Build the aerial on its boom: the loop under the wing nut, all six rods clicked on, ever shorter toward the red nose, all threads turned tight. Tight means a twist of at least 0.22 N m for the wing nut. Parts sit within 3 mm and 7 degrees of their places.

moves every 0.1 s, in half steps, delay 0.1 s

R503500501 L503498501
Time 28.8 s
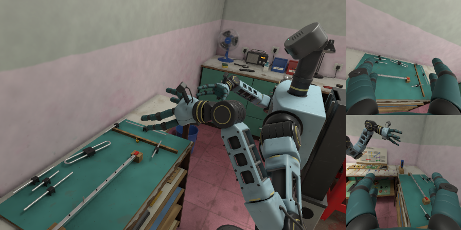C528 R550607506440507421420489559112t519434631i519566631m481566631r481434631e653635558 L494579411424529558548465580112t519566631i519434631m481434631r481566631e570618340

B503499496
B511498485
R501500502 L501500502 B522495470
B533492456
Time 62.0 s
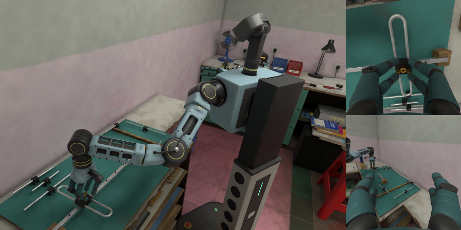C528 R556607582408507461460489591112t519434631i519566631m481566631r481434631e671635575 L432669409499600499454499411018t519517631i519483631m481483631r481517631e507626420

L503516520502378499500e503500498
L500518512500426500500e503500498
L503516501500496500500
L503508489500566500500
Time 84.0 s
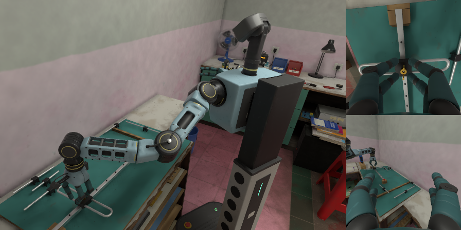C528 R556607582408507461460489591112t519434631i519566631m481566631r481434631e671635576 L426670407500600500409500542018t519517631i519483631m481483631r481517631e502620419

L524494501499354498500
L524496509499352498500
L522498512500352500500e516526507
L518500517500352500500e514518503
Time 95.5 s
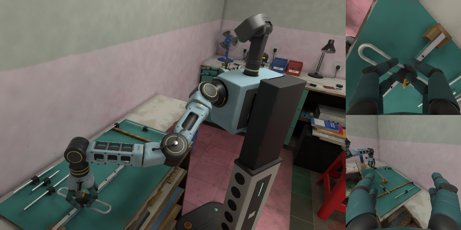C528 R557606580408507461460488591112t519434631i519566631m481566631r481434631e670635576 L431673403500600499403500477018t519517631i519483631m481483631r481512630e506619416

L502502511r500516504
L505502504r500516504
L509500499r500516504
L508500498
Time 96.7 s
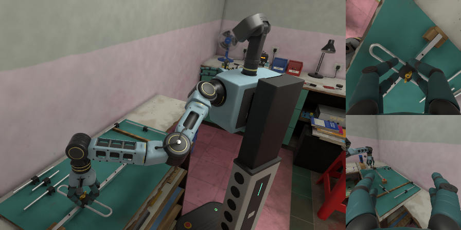C528 R556607582408507461460489591112t519434631i519566631m481566631r481434631e671635576 L433668403500600500402500480018t519517631i519483631m481483631r481525633e508617414

L502486499
hold
hold
hold
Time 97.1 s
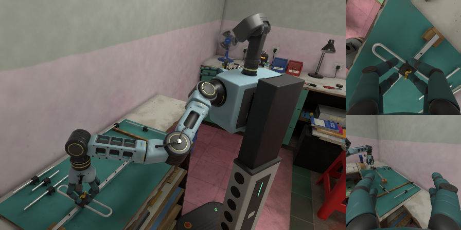C528 R556607582408507461460489591112t519434631i519566631m481566631r481434631e671635576 L433665402500600500402500480018t519517631i519483631m481483631r481518631e508616414

L501490502t500505501i500496500m500495500r500504500
L500480500
L493460493492502498500t500504500e484496508
L485442479482506497500e470486509
L468428463466510495500e453474515
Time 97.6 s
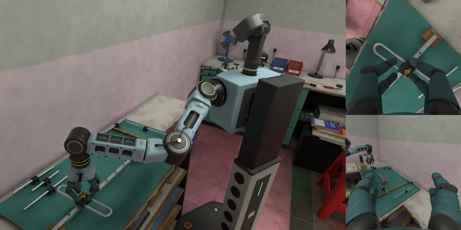C528 R556607581408507461460489591112t519434631i519566631m481566631r481434631e671635576 L433662402500600499402500480026t519521632i519479631m481479632r481521631e507616414

L454420448454512493500e442456517
L446420439444514492500e436454523
L443424434439516493500e439454526
L448434438443516495500e447462525
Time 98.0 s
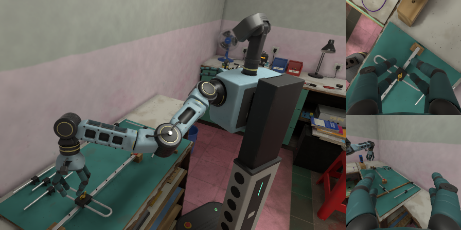C528 R556607582408507461460489591112t519434631i519566631m481566631r481434631e671635575 L426649393503597476401500487027t519522631i519479631m481478632r481521631e498610417

L453444447449514496500e459472525
L469460461461510498500e474486518
L480472475474506500500
hold
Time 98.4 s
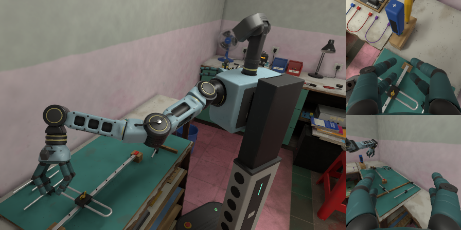C528 R556607582408507461460489591112t519434631i519566631m481566631r481434631e671635575 L417639383503585448400501495027t519522631i519479631m481478632r481522631e490604421

L497492495491502501500
hold
L502498499498500501500
hold
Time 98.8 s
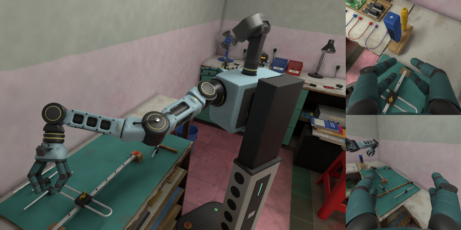C528 R556607582408507461460489591112t519434631i519566631m481566631r481434631e671635575 L416637382503582442400500496027t519522631i519479631m481478632r481522631e489604422

hold
hold
R503508501e500508500 L503508498e500510500
R503524501e500522500 L503522498e500524500
R503542501e501540497 L504540500e502540499
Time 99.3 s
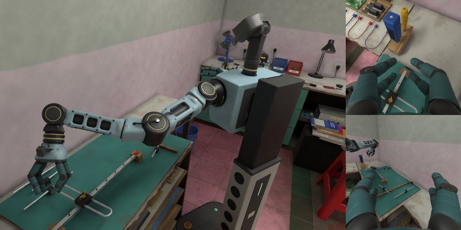C528 R556608582408507461460489591112t519434631i519566631m481566631r481434631e671635575 L416638381502582443400500496027t519522631i519479631m481478632r481522631e489604422

R502556499e501552494 L503556501e502550499
R502562499e501556494 L503560501e502554499
R503558501e501554497 L502558499e500554500
R504554500e500552500 L502552499e500552500
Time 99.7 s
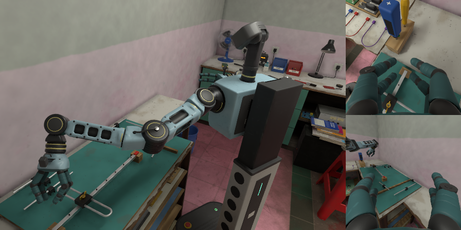C528 R556617582408507461460489591112t519434631i519566631m481566631r481434631e671643575 L416648381503582443400500496027t519522631i519479631m481478632r481522631e490612422

R504550500e500552500 L503548501e500552500
R504548500e501550502 L503546501e500552500
R503542501e499548506 L503542501e500550500
R503530501e498540508 L502530499e498542501
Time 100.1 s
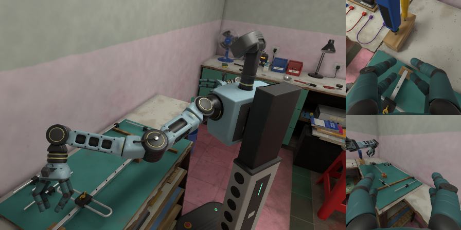C528 R556626582408507461460489591112t519434631i519566631m481566631r481434631e671652574 L416657381502582443400500496027t519522631i519479631m481478632r481522631e490621422

hold
R502504499
hold
hold
B500500496
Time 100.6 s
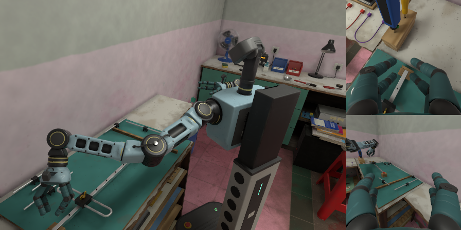C528 R556629582408507461460489591112t519434631i519566631m481566631r481434631e671657576 L416659381503582443400500496027t519522631i519479631m481478632r481522631e489626422

B500500484
B501501466
B502501450
B502501442
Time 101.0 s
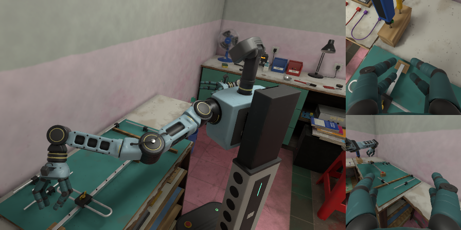C528 R561629583406507466465489593112t519434631i519566631m481566631r481434631e675657572 L410660390500582443400500501027t519522631i519479631m481478632r481522631e486626427

B502501441
B502501446
B501500458
B501500476
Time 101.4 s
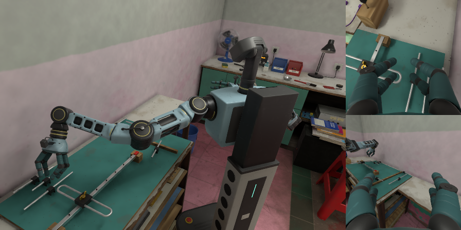C528 R576629588402507482481489598112t519434631i519566631m481566631r481434631e686657557 L395659424490582443402500518027t519522631i519479631m481478632r481522631e476626447

L503498498
hold
hold
hold
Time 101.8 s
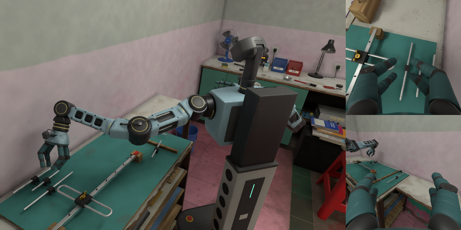C528 R580629589401507486486489598112t519434631i519566631m481566631r481434631e689657553 L392660432488582444402500522027t519522631i519479631m481478632r481522631e474626453

R504500500
hold
hold
L502492499
L501488497498500501500
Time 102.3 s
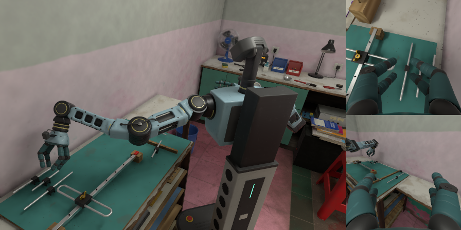C528 R580629589401507486485489598112t519434631i519566631m481566631r481434631e689657553 L392659432488582444402500522027t519522631i519479631m481478632r481522631e474626452

L496500493494502501500
L490524487488504503500
L482558483484504505500
L479584480480506505500
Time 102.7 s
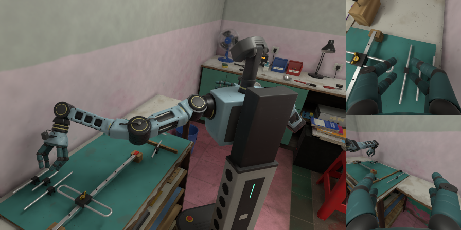C528 R580629589401507486485489598112t519434631i519566631m481566631r481434631e689657553 L391661431486579440403500523027t519522631i519479631m481478632r481522631e474626453

L482586483484506505500
L488572488489504505500
L496548493
L498530497
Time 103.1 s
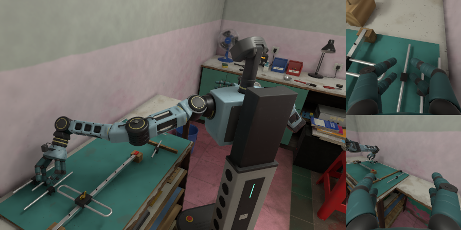C528 R580629589401507486485489598112t519434631i519566631m481566631r481434631e689657553 L387675428483572433403501525027t519522631i519479631m481478632r481522631e473628455

L502518499
L502510499
hold
hold
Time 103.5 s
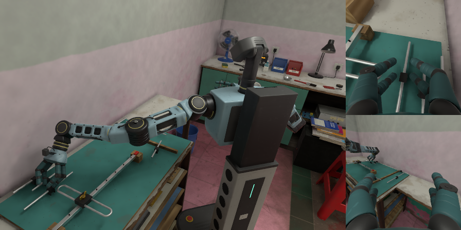C528 R580629589401507486485489598112t519434631i519566631m481566631r481434631e689657553 L387679428482572433403500526027t519522631i519479631m481478632r481522631e472629456

hold
L503508501498502501500
L501516502
L501528502
L501530502
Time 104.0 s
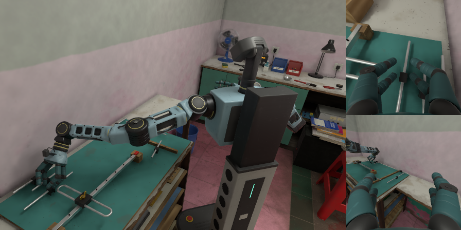C528 R580629589401507486485489598112t519434631i519566631m481566631r481434631e689657553 L387680428482572433404500526027t519522631i519479631m481478632r481522631e473630456

L503526501
L503516498
L502508499
L502502499
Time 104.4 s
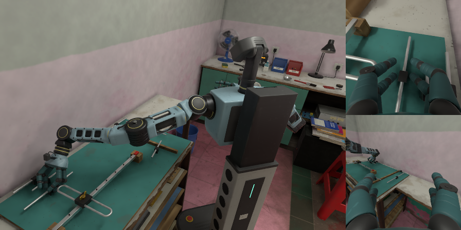C528 R580629589401507486485489598112t519434631i519566631m481566631r481434631e689657553 L387685428482572433404500526027t519522631i519479631m481478632r481522631e472631457

hold
hold
Lm500512499r500489499
Lm500515496r500485496
Lm500515496r500485496
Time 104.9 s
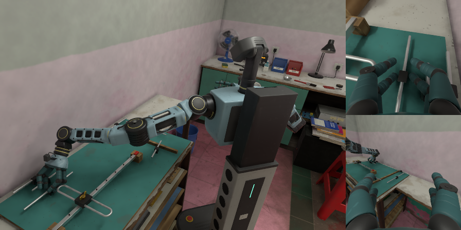C528 R580629589401507486485489598112t519434631i519566631m481566631r481434631e689657553 L387685428481572433404500527027t519522631i519479631m481482631r481518631e472631458

Lm500517493r500484494
Lr500483493
hold
hold
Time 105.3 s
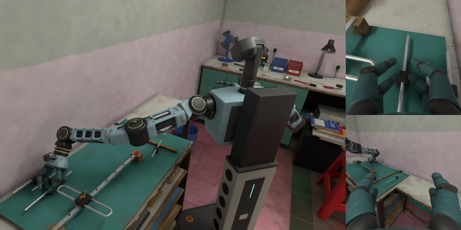C528 R580629589401507486485489598112t519434631i519566631m481566631r481434631e689657553 L387685428481572433404500527027t519522631i519479631m481485631r481516631e472631458

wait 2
L502490499
L503478501
L507458500500504500500
L512442500502512499500
L527428498502528499500e552512428
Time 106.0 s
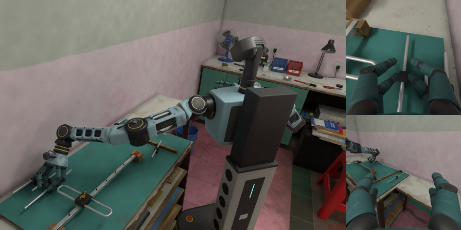C528 R580629589401507486485489598112t519434631i519566631m481566631r481434631e689657553 L387682428481572433404500527027t519522631i519479631m481485631r481516631e473630456

L542424495500542500500e579528411
L559432492498556501500e605548407
L569448490498564501500e618558418
L575466492498570501500e627566436
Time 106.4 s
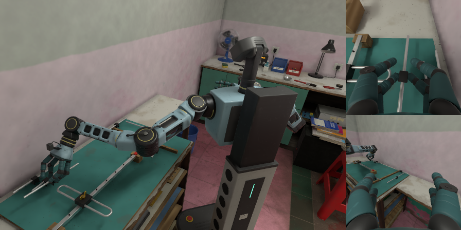C528 R580629589401507486485489598112t519434631i519566631m481566631r481434631e689657553 L393671429467573440412500548027t519522631i519479631m481485631r481516631e485634442

L576478493498572501500e630568455
L577488495500572500500e629566473
L578494497500572500500e623564490
L578498497500572500500e615560504
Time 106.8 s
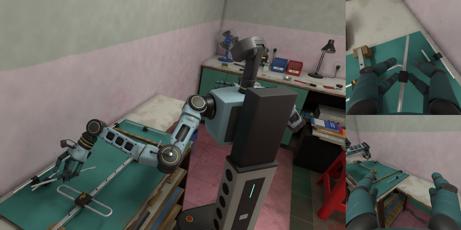C528 R580629589401507486485489598112t519434631i519566631m481566631r481434631e689657553 L405666428445572459440500580027t519522631i519479631m481485631r481516631e507645433

L578500497500572500500e607548509
L578502497500572500500e594538515
L576504498501572502500e582530515
L573510497501570502500e570516511
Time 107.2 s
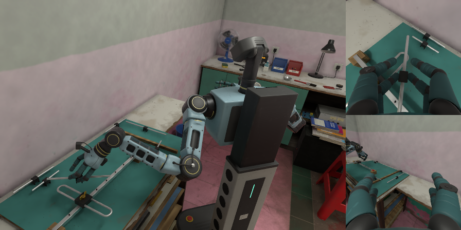C528 R580629589401507486485489598112t519434631i519566631m481566631r481434631e689657553 L418666428433572485479500598027t519522631i519479631m481485631r481516631e526654434

L569516498503566501500e560504506
L556520499502554499500
L539524499502540499500
L523524500500524500500
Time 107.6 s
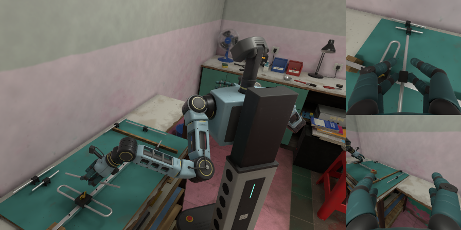C528 R580629589401507486485489598112t519434631i519566631m481566631r481434631e689657553 L430668428432572512518500598027t519522631i519479631m481485631r481516631e537656435

L510520501
hold
L501508502
L500504500502500499500
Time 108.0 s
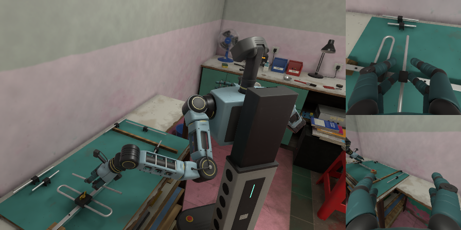C528 R580629589401507486485489598112t519434631i519566631m481566631r481434631e689657553 L433671428433572519528500596027t519522631i519479631m481485631r481516631e540656436

hold
L500500500
hold
hold
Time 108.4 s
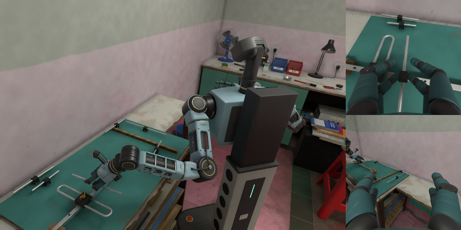C528 R580629589401507486485489598112t519434631i519566631m481566631r481434631e689657553 L433672428434572520528500596027t519522631i519479631m481485631r481516631e539656436

hold
hold
L499500503
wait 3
L500502500500504500500
L500504500497508499500
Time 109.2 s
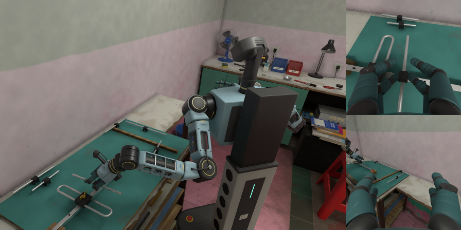C528 R580629589401507486485489598112t519434631i519566631m481566631r481434631e689657553 L433672429434572520528500596027t519522631i519479631m481485631r481516631e539657436

L500510500497510499500
L500514500496508498500
L500518500499506498500
L500518500
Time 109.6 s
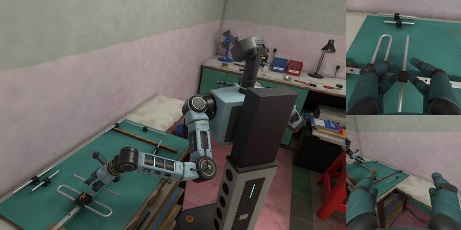C528 R580629589401507486485489598112t519434631i519566631m481566631r481434631e689657553 L433674429435573522533501594027t519522631i519479631m481485631r481516631e539656436

L500514500
L500510500
hold
hold
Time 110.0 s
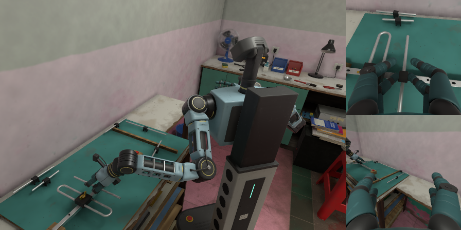C528 R580629589401507486485489598112t519434631i519566631m481566631r481434631e689657553 L433676429436573523534501594027t519522631i519479631m481485631r481516631e539657436

hold
Lm500508497r500491497
Lm500501500r500501500
Lt500502500i500498500m500498500r500502500
Li500497500m500497500r500503500
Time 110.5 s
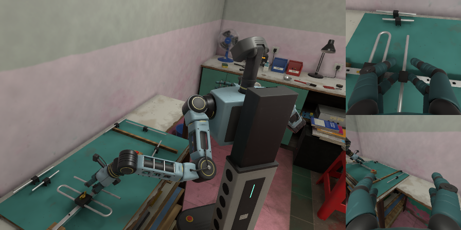C528 R580629589401507486485489598112t519434631i519566631m481566631r481434631e689657553 L433677429436573523534501594027t519522631i519479631m481484631r481517631e539657436

hold
hold
Lm500495500r500505500
hold
L500486500500506500500
